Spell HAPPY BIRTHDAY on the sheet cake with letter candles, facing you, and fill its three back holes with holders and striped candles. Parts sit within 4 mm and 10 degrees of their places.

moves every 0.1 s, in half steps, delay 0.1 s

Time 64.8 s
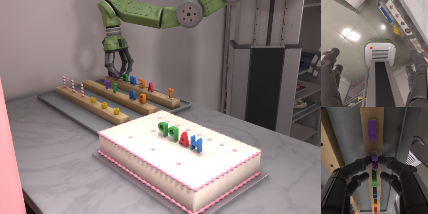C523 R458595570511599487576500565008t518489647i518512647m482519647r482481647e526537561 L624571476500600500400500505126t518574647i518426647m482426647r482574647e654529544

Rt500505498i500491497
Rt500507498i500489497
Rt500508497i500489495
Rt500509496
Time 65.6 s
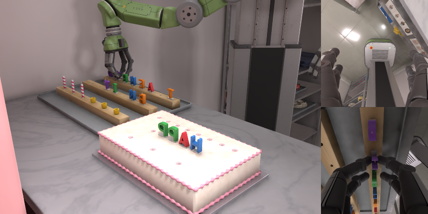C523 R458595570511599487576500565005t518490647i518511647m482519647r482481647e526537561 L624571476500600500400500505126t518574647i518426647m482426647r482574647e654529544

R501466502
R501454502
R502430499
R504416489
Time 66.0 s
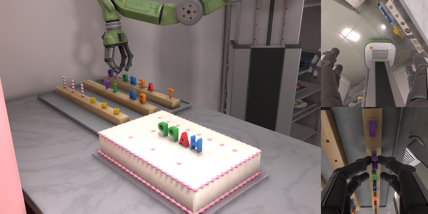C523 R458586570511599487576500565005t518490647i518511647m482519647r482481647e526532561 L624571476500600500400500505126t518574647i518426647m482426647r482574647e654529544

R513426456
R522448423
R527468400
R529480391
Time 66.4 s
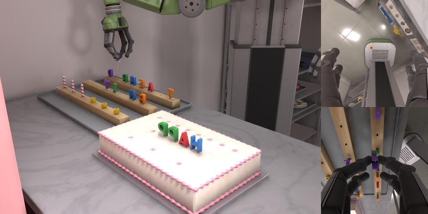C523 R461573559510599488576500565005t518490647i518511647m482519647r482481647e530527557 L624571477500600500400500505126t518574647i518426647m482426647r482574647e654529544

R531484389
R529486391
R529486391
R530488392
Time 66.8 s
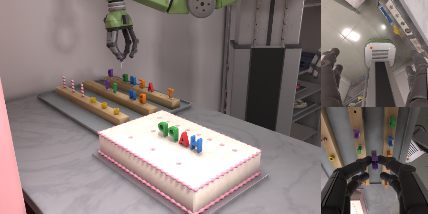C523 R467569536511599488576500565005t518490647i518511647m482519647r482481647e534528551 L624571476500600500400500505126t518574647i518426647m482426647r482574647e654529544

R532492391
R530494392
R529494391
R529494391
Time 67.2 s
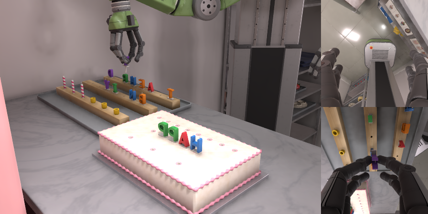C523 R473568513511599488576499565005t518490647i518511647m482519647r482481647e535530545 L624571476500600500400500505126t518574647i518426647m482426647r482574647e654529544

R529496391
R530498392
R530498392
R532498391
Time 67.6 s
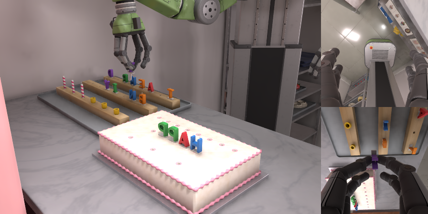C523 R480567489511599488576499565005t518490647i518511647m482519647r482481647e532532536 L624571476500600500400500505126t518574647i518426647m482426647r482574647e654529544

R530498392497498500500
R530498392
R530496392
R529496391
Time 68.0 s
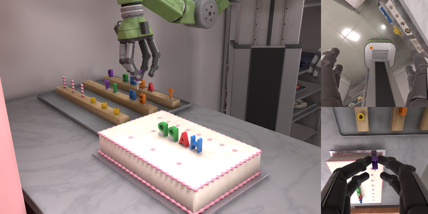C523 R486568466512599488575499566005t518490647i518511647m482519647r482481647e528533523 L624571476500600500400500505126t518574647i518426647m482426647r482574647e654529544

R528496392
R530498392
R530504395
R528514405
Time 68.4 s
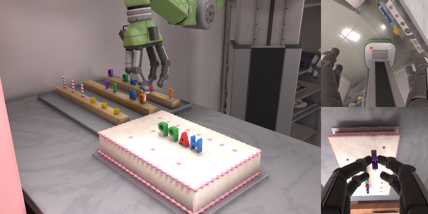C523 R492568443512599488575499566005t518490647i518511647m482519647r482481647e526530508 L624571476500600500400500505126t518574647i518426647m482426647r482574647e654529545

R519532435
R510544465
R504532489
hold
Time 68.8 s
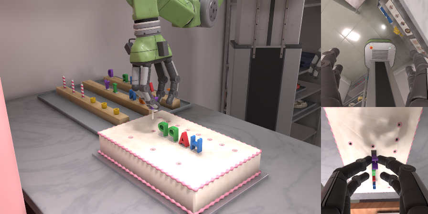C523 R496575430512599488575499566005t518490647i518511647m482519647r482481647e527529503 L624571476500600500400500505126t518574647i518426647m482426647r482574647e654529545

R503500503
R503500503
hold
R500504500502500499500
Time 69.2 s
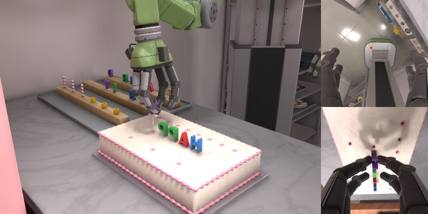C523 R496576430512598487575500566005t518490647i518511647m482519647r482481647e527530503 L624571476500600500400500505126t518574647i518426647m482426647r482574647e654529545

R498508501505502493500
R498508501506502492500
R500506503
R503508503
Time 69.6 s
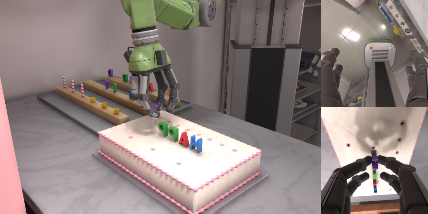C523 R495578430516598491576494565005t518490647i518511647m482519647r482481647e525528501 L624571476500600500400500505126t518574647i518426647m482426647r482574647e654529545

R503510503
R503508503
R501508502
R501510502
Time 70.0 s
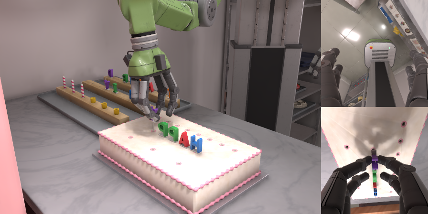C523 R495580430516598491576494565005t518490647i518511647m482519647r482481647e525528502 L624571476500600500400500505126t518574647i518426647m482426647r482574647e654529545

R501510502
R503510503
R503508503
R503510503
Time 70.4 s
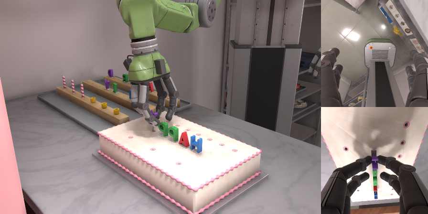C523 R495583430516598491576494565005t518490647i518511647m482519647r482481647e525529502 L624571476500600500400500505126t518574647i518426647m482426647r482574647e654529545

R501510502
R504510502
R504508502
R503506503
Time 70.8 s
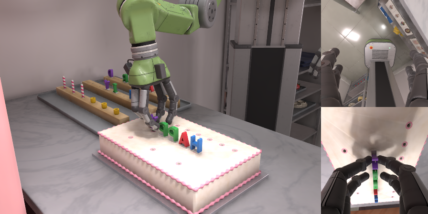C523 R495585430516598491576494565005t518490647i518511647m482519647r482481647e525530502 L624571476500600500400500505126t518574647i518426647m482426647r482574647e654529545

R501502502
hold
hold
Rt500493500i500505500
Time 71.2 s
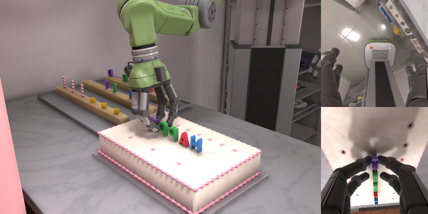C523 R495586430516598491576494565005t518490647i518511647m482519647r482481647e525530502 L624571476500600500400500505126t518574647i518426647m482426647r482574647e654529545

Rt500489498i500507499
Rt500491497
Rt500491499i500507500
Rt500498501i500504500
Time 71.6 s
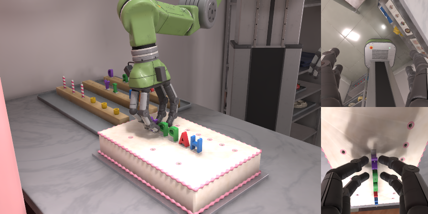C523 R495586430515598491576494565021t518480644i518517646m482519647r482481647e525530502 L624571476500600500400500505126t518574647i518426647m482426647r482574647e654529545

Rt500501502i500502500
hold
Rt500502501
hold
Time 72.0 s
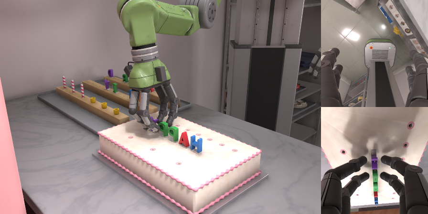C523 R495586430515598491576494565024t518480646i518520647m482519647r482481647e525530502 L624571476500600500400500505126t518574647i518426647m482426647r482574647e654529545

hold
hold
R501470504
R500446513
R497448547497500500500
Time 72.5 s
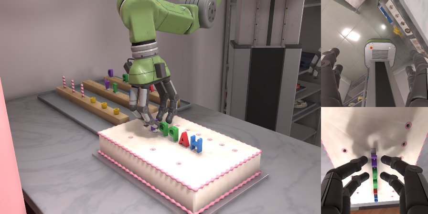C523 R495581431515598490576495565023t518480647i518520647m482519647r482481647e525529502 L624571476500600500400500505126t518574647i518426647m482426647r482574647e654529545

R494466580
R490482601496500498500
R488492608
R489500610499500498500
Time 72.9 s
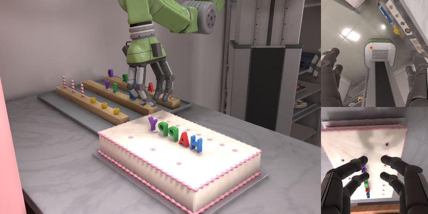C523 R492576450515598487576497565023t518480647i518520647m482519647r482481647e528537517 L624571476500600500400500505126t518574647i518426647m482426647r482574647e654529545

R490504607499498498500
R490506607497498497500
R488508608496500498500
R488510608
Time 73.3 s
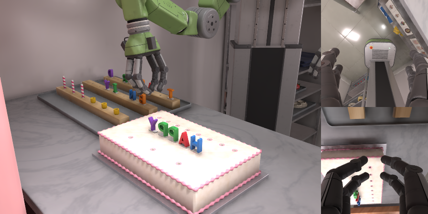C523 R489577472516597483576499565023t518480647i518520647m482519647r482481647e533542532 L624571476500600500400500505126t518574647i518426647m482426647r482574647e654529544

R489512610499500498500
R490516607499500498500
R489522600497500500500
R494532575497498500500
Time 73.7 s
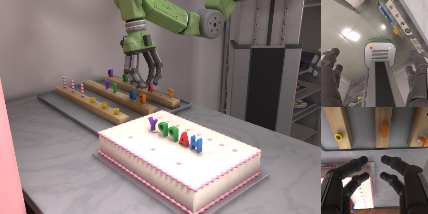C523 R486581494516597481576500565023t518480647i518520647m482519647r482481647e539544543 L624571476500600500400500505126t518574647i518426647m482426647r482574647e654529544

R497538547
R499526521
hold
R501500502
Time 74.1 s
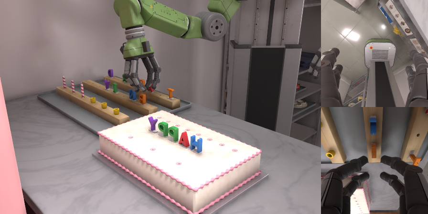C523 R485586500517597480576500565023t518480647i518520647m482519647r482481647e541546546 L624571476500600500400500505126t518574647i518426647m482426647r482574647e654529544

hold
hold
hold
R501516502
R501532502
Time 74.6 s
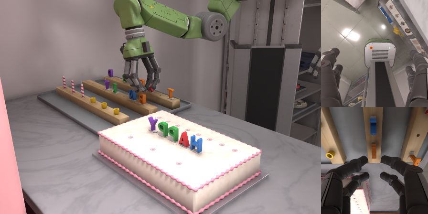C523 R485587500517597481576500565023t518480647i518520647m482519647r482481647e541547546 L624571476500600500400500505126t518574647i518426647m482426647r482574647e654529544

R501538502
R501532502
R504518502
hold
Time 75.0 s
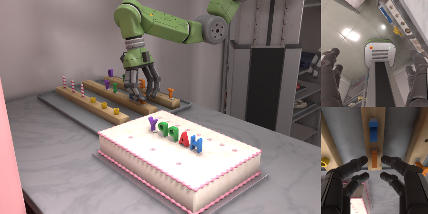C523 R485594500517597481576500565023t518480647i518520647m482519647r482481647e542549547 L624571476500600500400500505126t518574647i518426647m482426647r482574647e654529544

R503498503
hold
hold
hold
Rt500510500i500492501
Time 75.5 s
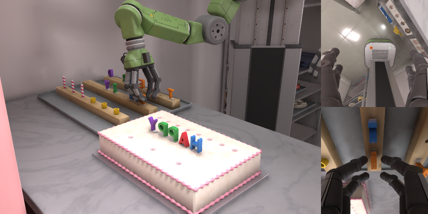C523 R485594500517597481576500565023t518480647i518520647m482519647r482481647e542549547 L624571476500600500400500505126t518574647i518426647m482426647r482574647e654529544

hold
Ri500492500
Ri500495499
Ri500494498
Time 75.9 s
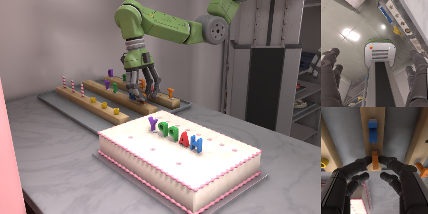C523 R485594500517597481576500565008t518489647i518513648m482519647r482481647e542549547 L624571476500600500400500505126t518574647i518426647m482426647r482574647e654529544

Rt500503499i500491497
Ri500489496
Rt500505498i500488496
Rt500507497i500487495
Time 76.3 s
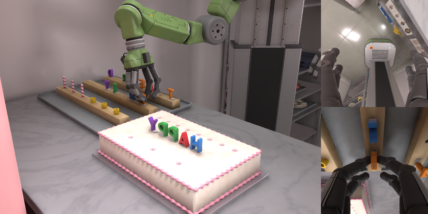C523 R485594500517597481576500565006t518488647i518510647m482519647r482481647e542549547 L624571476500600500400500505126t518574647i518426647m482426647r482574647e654529544

Rt500509496
hold
hold
R501488502
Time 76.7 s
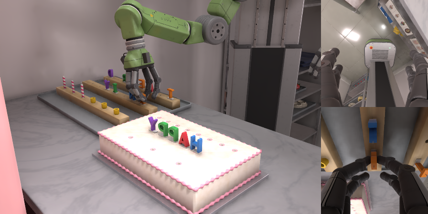C523 R485594500517597481576500565005t518489647i518510647m482519647r482481647e542549547 L624571476500600500400500505126t518574647i518426647m482426647r482574647e654529544

R501478502
R501466502
R503454500
R504432499
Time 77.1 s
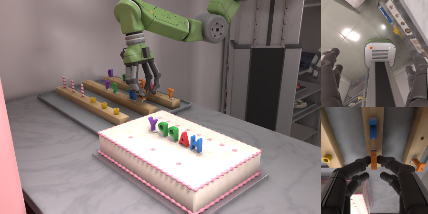C523 R485588500516597481576500565005t518489647i518510647m482519647r482481647e541547546 L624571476500600500400500505126t518574647i518426647m482426647r482574647e654529544

R506416492
R522424464
R539444431
R551464411
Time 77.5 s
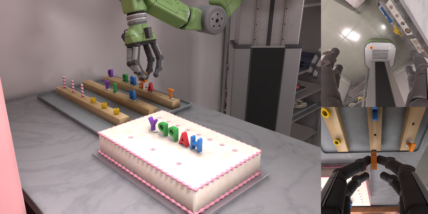C523 R490573492516597481576500565005t518489647i518510647m482519647r482481647e540539543 L624571476500600500400500505126t518574647i518426647m482426647r482574647e654529544

R553474404
R555480403
R555484403
R556486405
